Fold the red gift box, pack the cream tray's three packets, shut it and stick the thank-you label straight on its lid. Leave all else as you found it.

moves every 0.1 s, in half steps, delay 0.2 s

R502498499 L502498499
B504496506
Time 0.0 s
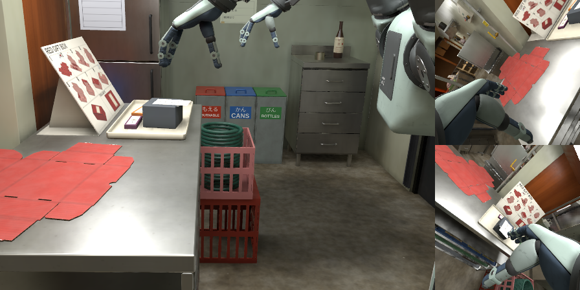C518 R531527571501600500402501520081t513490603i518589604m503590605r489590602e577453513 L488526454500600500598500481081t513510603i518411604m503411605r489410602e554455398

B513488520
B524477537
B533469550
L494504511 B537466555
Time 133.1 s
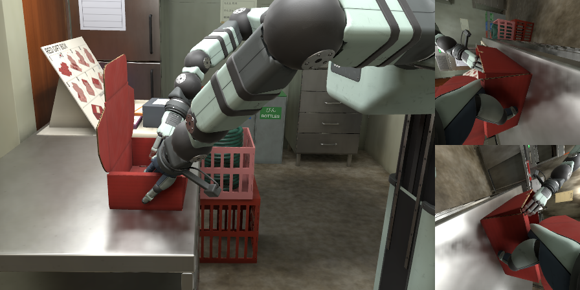C518 R467591499460592500499500400004t513533602i517549603m503550603r490551602e520513573 L467591443441581499501500400005t513469603i518451604m503451605r489450602e524505374

Rt504526486m500494497r500495498
R503498494491498505500t502521490i499491497m500495498 L503512496508502501500
R503498496478500513500t502517493i499494498m500496499 L503508496522502501500
R506498497468502518500t501515494i499496498m500497499r501497499 L503504494531502502500t502489496
R506496499466504521500t501514495i500498499m500499499r501498499 L503502492535504503500
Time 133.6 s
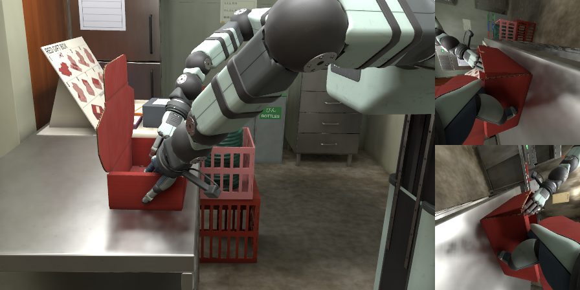C518 R467591499458590496500495400004t513532603i518548604m504549604r489549602e521513574 L467591443442581503501504400006t512469603i518451604m503451605r489450602e525506374

R506496503466504521500t500514495i500501500r500499500 L501502492535504503500i500501500
R507500505464502521500t500515495i500502501m500501500 L499502490534504501500e523556479
R503508506472502516500i500502501e521536509 L501508492529504502500i500503499e517546488
R503516504t499513495 L501516496t502486495m501501499e506536499
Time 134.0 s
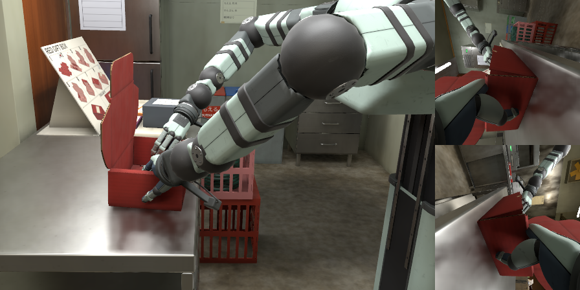C518 R468590498446581477498472404007t514529604i518548603m504550604r490551603e528519580 L467590443441578521501527404007t512471604i518453604m503451605r489449602e529513369

R501522504495500505500r501496498 L499522496506502501500
R501528504497498504500 L501528496t503487496
R503530506 L501530496504502501500
Rt500514495i500496498 Lt502487496m499503499
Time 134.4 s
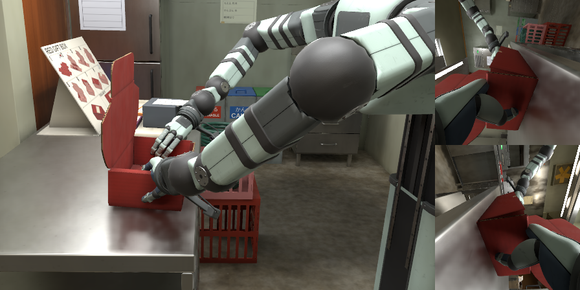C518 R468590498442576471498463407010t514527604i518551604m504550604r490552603e531522581 L467590443441575529500536407007t512471604i518453604m504450605r489447603e531518367

R505528505
hold
hold
hold
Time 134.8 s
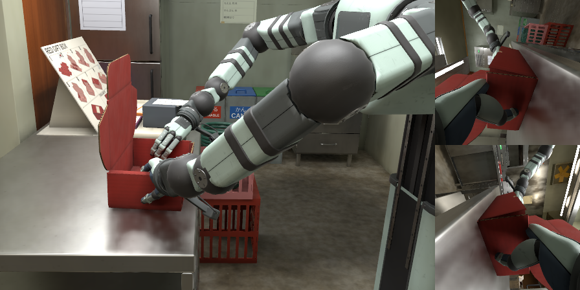C518 R467590498443577471497463407009t514527604i518549603m504550604r490552603e530523581 L467590443442576530501537407007t512471604i518453604m503450605r489447603e531519367

Rt499511497i500500501r500497499 Lt502489497i500501500m500502499r500504499
Rt499508497i500501501m500501500 Lt502491498i500499500m500501500
Rt499507498i500502501m500501501 Lt502493498r500503499
Rt499506499 Lt502494498i500499500
Rt499506499m500501501 Li500499500m500501499
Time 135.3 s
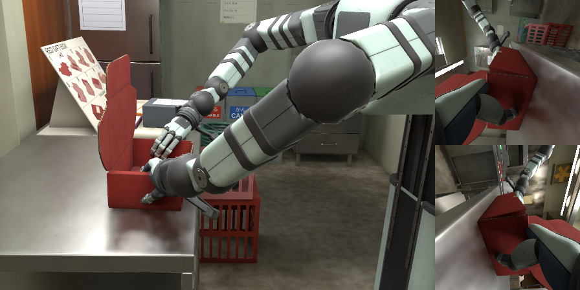C518 R467590498443577471497463407011t514527604i518551604m504551604r490552603e530523581 L467590443442576530501537407008t512472604i518452604m503450605r489447603e531519367

Rt499504499i500501500r500498499 Lt501496499
R509526505499498506500t500502499i500499500r500499500 Lt500498500m501500500r500501500
R509526507497498506500t500500499i500499500r500501500 L505524495t499500500m500500501r500499500
R511526507i500499500 L505524495503504504500m500499500
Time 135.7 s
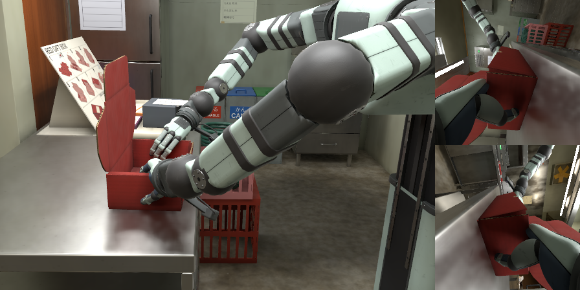C518 R467590498443576470498462407013t514526605i518553604m504551605r490552603e530523581 L467591443442576530501538407010t512472604i518450604m503450605r489447603e531519367

R511526507499500506500t500500499i500501500m500501500r500501500 L505524493t500501500i500499500m499499500r500499500
Rt500501500r500501500 Lm500498500r500499500
R511526507499498504500t500501500 L505524491503502504500t501502500i500497500m500497500r500497500
L505524491503504504500
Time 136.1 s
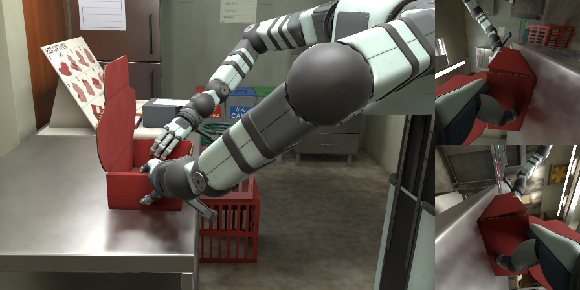C518 R467590498442575469497460408016t514524604i518553605m503552605r490553603e531524581 L466591443443575532500539408013t512474604i518449604m503449605r489446603e531520367

R513526508
L505524491501502504500
R511526507501498504500i500498499
hold
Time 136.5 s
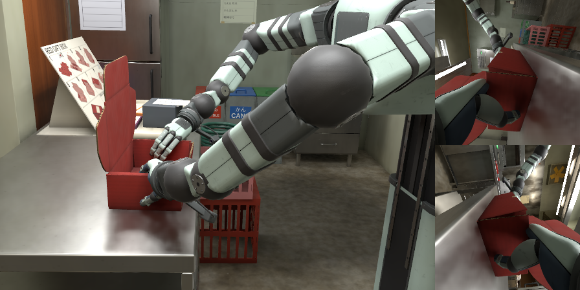C518 R467590498442575468497459409017t514524604i518555605m503552605r490554603e531524581 L466591444442574534499540409017t512476604i518446604m503446605r489443603e531520367

Rt501502500
Li500501500
hold
Li500502500
Ri500499500
R511524507503498506500t501501500i500501501m500502500r500502500 L505522491498502502500t500501500i500500499m500498500r500498500
R511518505511498505500t501496500i500506501m500507500r500506500 L505516493490502503500t500505500i500494500m500493500r500495499
R512510500519498504500t500494500i500508501m500507500r500508499 L504508497482502502500i500491501
R512502498523498503500t499494500i499508501m500506500r500506499 L504500501478504503500i500490501r500498499
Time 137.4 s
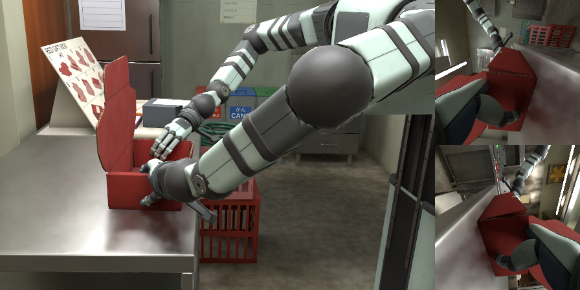C518 R467590498441575469497459409016t514524604i518554604m503553605r490554603e531524581 L466591444442575533499540408017t512476604i518447604m503446605r489442603e531520367

R509496495525498505500t498498500i499504500m500501500r500501499 L505494505476504503500m500499500r501501500
R507498491529498502500t498497500i500504500m500503500r500502500 L505496509472502504500t500504500i500495500m500497500r501498500
R507500491532500500500t499497500m500504500r500503500 L507498507470500502500i500499500
R505502493532500500500i501501500 L507502505468500500500i500501500
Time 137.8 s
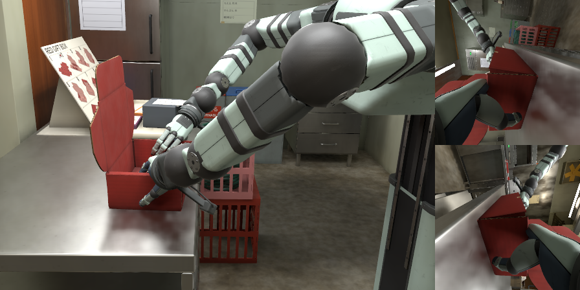C518 R468590498442579480497473404030t514519604i517562605m503560605r490561602e530520581 L467590444443579523497526403030t512481604i518437605m503440605r489439602e529513369

R505502493530500500500i500499500 L506502503469500498500
R503502496520500499500 L504502501480500499500
Rt500499500 Lt501500500i500502500
hold
